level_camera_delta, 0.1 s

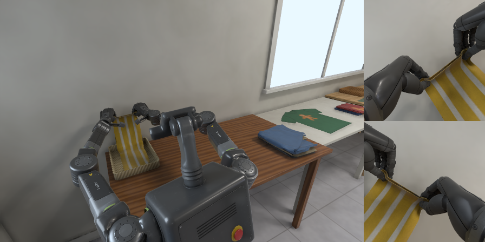R -332 442 1130, -56 56 60, -38 -83 41, 0, tips 15 40 123, 22 51 126, 3 48 125, -13 47 121, -28 49 110. L -450 441 1076, -10 56 82, 7 83 -56, 0, tips 16 -38 124, 21 -51 126, 5 -47 124, -13 -47 122, -27 -49 110. Base. Camera 701, -2 41 91, 100 5 0

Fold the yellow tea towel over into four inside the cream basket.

R502511498498500498501t506539476i497476487m502488492r500500500l500500500 L502511498498500499501t505458475i497527486m500510494r500500500l500500500 B500500500
